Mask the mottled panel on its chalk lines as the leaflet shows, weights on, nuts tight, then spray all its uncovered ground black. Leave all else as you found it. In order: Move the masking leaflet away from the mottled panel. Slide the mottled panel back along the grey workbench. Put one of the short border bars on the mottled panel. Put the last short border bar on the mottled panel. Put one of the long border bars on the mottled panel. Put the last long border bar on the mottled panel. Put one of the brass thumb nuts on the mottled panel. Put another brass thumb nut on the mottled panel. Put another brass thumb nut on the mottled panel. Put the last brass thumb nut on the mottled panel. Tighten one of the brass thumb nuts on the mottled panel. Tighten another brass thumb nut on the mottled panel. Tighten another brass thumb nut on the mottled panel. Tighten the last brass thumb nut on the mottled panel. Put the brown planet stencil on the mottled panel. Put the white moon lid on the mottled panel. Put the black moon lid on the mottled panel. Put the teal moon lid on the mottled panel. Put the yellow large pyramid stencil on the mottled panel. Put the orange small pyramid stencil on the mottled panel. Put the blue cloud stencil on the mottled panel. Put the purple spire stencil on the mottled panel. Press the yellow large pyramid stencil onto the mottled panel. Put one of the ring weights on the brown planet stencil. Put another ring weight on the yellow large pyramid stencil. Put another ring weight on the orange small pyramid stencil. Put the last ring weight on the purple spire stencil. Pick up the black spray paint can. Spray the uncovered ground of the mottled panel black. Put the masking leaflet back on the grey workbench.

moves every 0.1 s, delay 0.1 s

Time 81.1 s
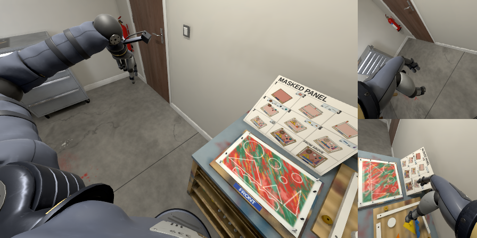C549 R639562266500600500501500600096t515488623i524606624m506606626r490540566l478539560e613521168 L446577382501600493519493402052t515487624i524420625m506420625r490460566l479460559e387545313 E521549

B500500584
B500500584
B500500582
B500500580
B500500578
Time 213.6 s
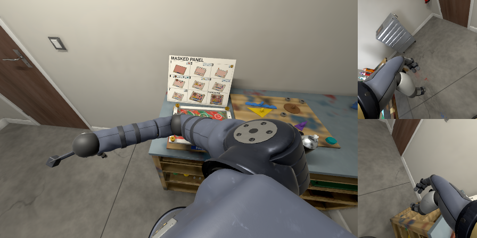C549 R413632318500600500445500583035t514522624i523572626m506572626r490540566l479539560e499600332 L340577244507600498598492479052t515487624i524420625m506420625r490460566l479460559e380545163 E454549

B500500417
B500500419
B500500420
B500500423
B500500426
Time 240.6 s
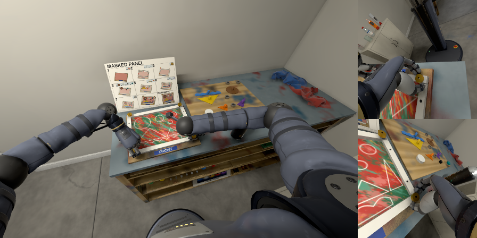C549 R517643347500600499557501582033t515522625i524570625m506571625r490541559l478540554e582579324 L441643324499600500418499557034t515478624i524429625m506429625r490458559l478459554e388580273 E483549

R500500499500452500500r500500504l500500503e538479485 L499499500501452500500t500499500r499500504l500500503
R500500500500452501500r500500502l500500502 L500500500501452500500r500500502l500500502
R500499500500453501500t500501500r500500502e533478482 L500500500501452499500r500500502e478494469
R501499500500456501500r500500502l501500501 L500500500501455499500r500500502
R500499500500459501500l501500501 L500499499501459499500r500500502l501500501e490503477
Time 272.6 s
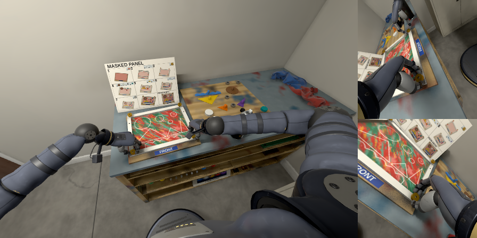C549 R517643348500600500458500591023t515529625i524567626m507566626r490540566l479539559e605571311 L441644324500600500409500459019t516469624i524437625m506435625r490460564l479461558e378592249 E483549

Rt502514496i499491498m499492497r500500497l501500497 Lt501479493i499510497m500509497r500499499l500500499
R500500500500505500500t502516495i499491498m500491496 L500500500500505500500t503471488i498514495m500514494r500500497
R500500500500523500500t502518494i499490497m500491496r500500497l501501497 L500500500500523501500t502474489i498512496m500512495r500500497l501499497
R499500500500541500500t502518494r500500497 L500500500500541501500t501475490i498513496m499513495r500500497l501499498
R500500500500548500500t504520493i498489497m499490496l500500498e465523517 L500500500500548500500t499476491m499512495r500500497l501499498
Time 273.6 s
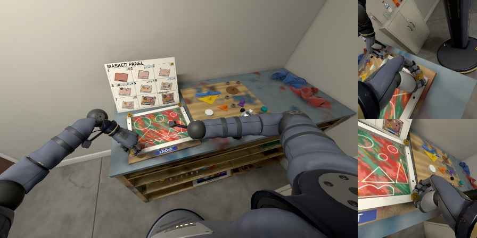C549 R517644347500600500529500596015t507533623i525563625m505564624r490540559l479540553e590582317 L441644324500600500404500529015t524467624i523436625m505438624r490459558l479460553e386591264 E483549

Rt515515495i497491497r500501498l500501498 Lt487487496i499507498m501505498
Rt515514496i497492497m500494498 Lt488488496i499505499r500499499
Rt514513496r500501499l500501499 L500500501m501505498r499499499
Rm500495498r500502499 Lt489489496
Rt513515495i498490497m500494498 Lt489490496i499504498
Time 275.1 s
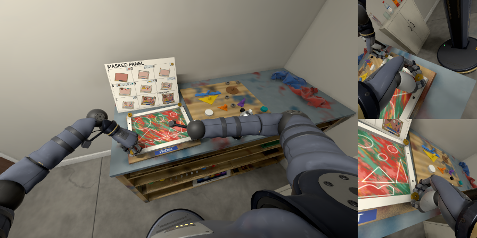C549 R517644348500600500529500596021t517530624i525567625m505566625r490543556l478542551e590582318 L441644324500600500404500528020t523469624i524435625m505434625r489457556l478458551e386591264 E483549

R499472506500498500500t499492500i499505500m500506500 L495472502500497500500t496508500i500494500m501494500r500502503l501502502
R495464515500494500500m501503500r500498506l501498505e502480508 L485466506500488501500t496506500m501496500r500502506l501502506
R490468530500488500500t499497500m501501500r500499504l501499504 L477470510500480500500t496503500r500500504
R485482547500482500500t499498500m501500500 L472481512500475500500t497502500r500500503l500500503
R482494558500477500500r500500502l500500502 L469492514500473500500i499500500r500500502l500500502e484491482
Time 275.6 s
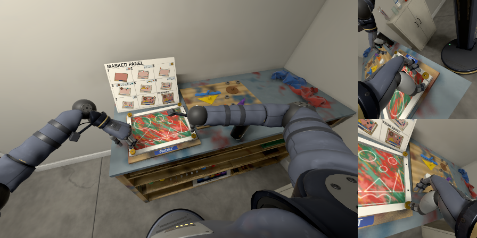C549 R515629355500600500520500598036t516522624i524573625m506572625r490541561l478540555e590574321 L435630327500600500401500512036t518478624i524428625m506427625r490459561l479461556e381585262 E483549

R481499561500475500500 L470498515500472500500r500500502
R482500562501475500500r500500502l500500502 L472500516500472500500t499500500r500500502l500500502
R482500562501476501500r500500502e477493513 L475500516500473500500r500500502
R482500561501476501500l500500502 L479499517501472500500r500500502l501500502
R482502558501477501500r500500502 L481500517501472500500l501500501
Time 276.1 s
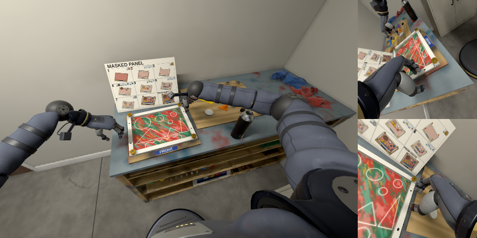C549 R505628387501600499475501597037t516521624i524573625m506572625r490541563l478540557e582570326 L419628335500600499408500461037t515479624i523428625m506427625r490459564l478461559e375582254 E483549

R485506548501481501500 L484501518500473500500
R490510533502487501500r500499501l501500501 L487500519500472501500r500501501
R496512517502493501500r500499501 L490500520500472501500
R499508506 L492499520501472500500
Rl500499500 L494499521501472500500
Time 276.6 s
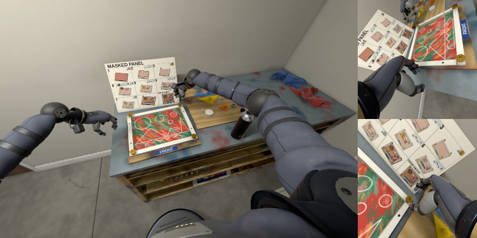C549 R498631409500600500447500585037t516521624i524573625m506572625r490540566l479540559e567571331 L411628345500600499441499419037t515479624i523428625m506427625r490460566l479461560e374582252 E483549

R500500499500500500500 L495500522500472501500
L497500523500472501500
L500500524500472500500
L503500524500472500500
L505499525500472501500e518501525
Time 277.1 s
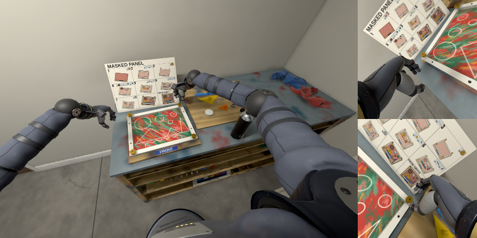C549 R498631409500600500447500585037t516521624i524573625m506572625r490540566l479539559e566572331 L408628358501600499490499400037t515479624i523428625m506427625r490460566l479461560e378584259 E483549

L508499525500472501500
L511499527500472501500
L514501528500472501500
L517500528500472501500
L518502528500472501500
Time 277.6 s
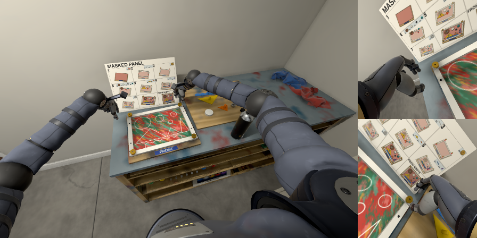C549 R498631409500600500447500585037t516521624i524573625m506572625r490540566l479539559e566572331 L413628372501600499542499409037t515479624i523428625m506427625r490460566l479461560e392584275 E483549

L518503527500474501500
L516506522500478501500
L512509516500484501500
L507509509500490500500
hold
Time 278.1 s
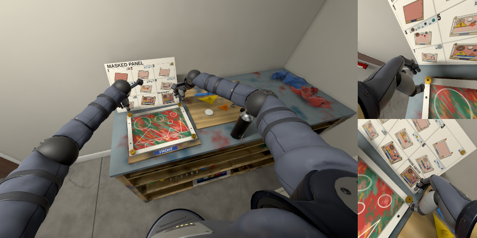C549 R498631409500600500447500585037t516521624i524573625m506572625r490540566l479539559e566572331 L421630385500600499576499436037t515479624i523428625m506427625r490460566l479461560e416581291 E483549

L500501500
hold
R500500500
hold
hold
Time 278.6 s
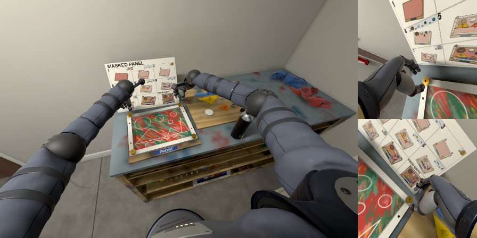C549 R498631409500600500447500585037t516521624i524573625m506572625r490540566l479539559e566572331 L422632386501600500579499438037t515479624i523428625m506427625r490460566l479461560e419580293 E483549

hold
hold
hold
hold
hold
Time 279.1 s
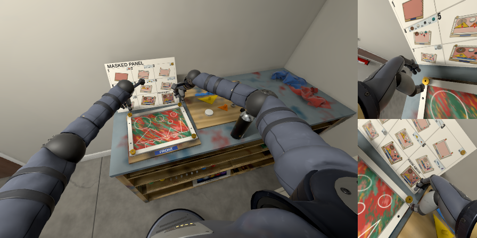C549 R498631409500600500447500585037t516521624i524573625m506572625r490540566l479539559e566572331 L422632386501600500579499438037t515479624i523428625m506427625r490460566l479461560e419580293 E483549

hold
hold
hold
hold
hold
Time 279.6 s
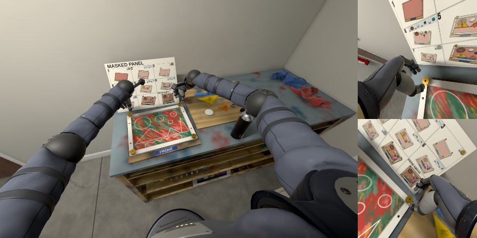C549 R498631409500600500447500585037t516521624i524573625m506572625r490540566l479539559e566572331 L421632386501600500579499438037t515479624i523428625m506427625r490460566l479461560e419580293 E483549

hold
hold
hold
R500508500 L501508499
R500517500 L501517499
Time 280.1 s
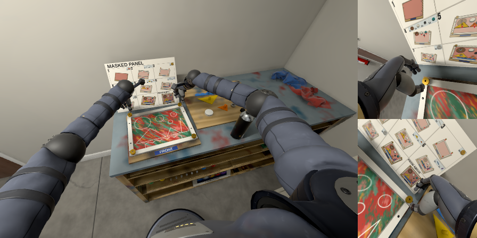C549 R498631409500600500447500585037t516521624i524573625m506572625r490540566l479539559e566572331 L421632386501600500579499438037t515479624i523428625m506427625r490460566l479461560e419580293 E483549

R500522500 L501522498500500501500
R500522501 L500522499
R500518501500500499500 L500518499
R500513500e495502500 L500512499
R500506499 L500506500
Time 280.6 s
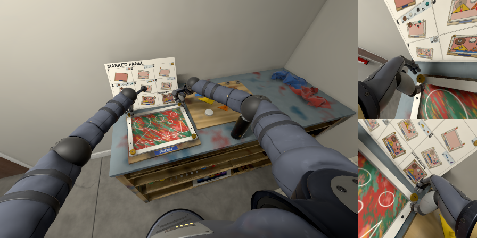C549 R498642410500600500447500585037t516521624i524573625m506572625r490540566l479539559e562577330 L422642386500600499579500438037t515479624i523428625m506427625r490460566l479461560e422584292 E483549

hold
hold
Rt499504500i500496500m500496500 Lt500497500i500504500m500503500
Rt499510500i500490500m500495500 Lt500493500i500507500m500507500
Ri500495500m500495500 Lt500493499i500503499m500503499r500500499l500500499
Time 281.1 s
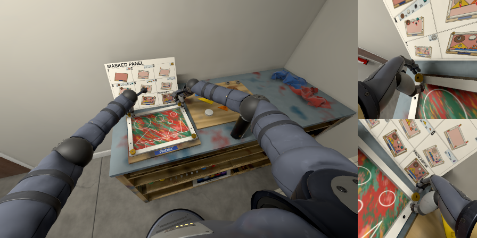C549 R498643409501600500447500585035t515521624i524572625m506572625r490540566l479539559e562576330 L422644386500600500579500438036t515478624i523428625m506428625r490460566l479461560e423585292 E483549

Rt500504500i500494500m500495500 Lt500499500i500502500m500502500l501500500
R500500500t500498500m500495500 Lt500498501i500504501m500504501l501500500
Rt501505498i499496499m500498499 Lt500503501i500503501m500503501l500500501
Rt502517495i498492497m500494497r500500498l500501498 Li500504500m500504500
Rt503527490i498487495m499490495r500500497l501500497 Lt501488497i500506498m500505498l500500499
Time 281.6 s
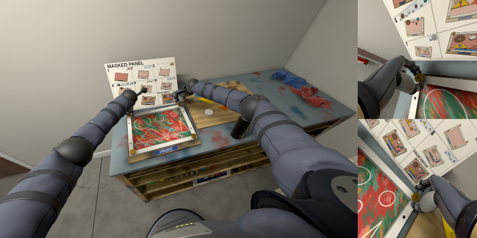C549 R498643410501600500447500585022t515528624i524564626m506564625r490540566l479539559e562576330 L422644386500600500579500438024t515474625i523435626m506435626r490460566l479461559e423585292 E483549

Rt503525491l501501497 Lt501478494i499510497m499509496r500500497l501500497
Rr500500497l501501497 Lt502474492i498512496m499511496
R500499501500502500500t503523492r500500497 L500499500500501500500t502477492r500500497l501500497
R500499501500510500500t503522492i498488496m500492497r500500497l500500498 L499499500500509500500t501479493r500500497l501500497
R500499500500520500500t503520494i498489497m500494498r500500497l500500498 L499499500500520500500t501482494i499510497m500509496e475503489
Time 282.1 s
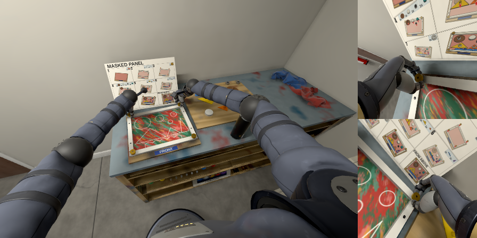C549 R498644409501600500448501585017t514530623i524564625m505563624r490540561l479540555e562576330 L422644386500600500578500438018t516470624i523437625m506437625r490460563l479461557e423585292 E483549

R499499500500532500500t503519494i498490497m500495498l500500498e490507499 L499500500500532500500t500484495i499509497m500507497r500500497l500500498
R499500500500541500500t502517495r500501497l500501498 L499500499500542499500t500486496i499507498m500506497r500499497l500500498
R499500500501545500500t502516495i498491497m500496498 L500500499500546499500t499488496i499506498m500505498l500500498
R500500501501546499500t503515496m501496499l500501499 L500500500501546500500t499489497m500505498r500499498l500499498e476495491
R500499501500542499500t503514496i499492498m501497499r499501499l500501499 L500500500501542499500t499490497i499506498r500499498e483486498
